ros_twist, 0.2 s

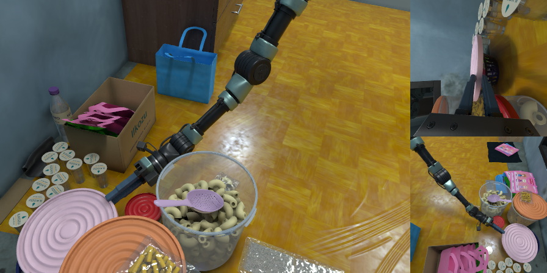R 660 150 115, 92 26 -30, -29 -8 -95, 16. Camera 656 654 800, -33 -65 -69, -91 40 7

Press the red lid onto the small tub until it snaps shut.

twist: {linear: {x: -0.024, y: -0.007, z: 0.000}, angular: {x: 0.00, y: 0.00, z: 0.00}}
gripper: {position: 0.014}
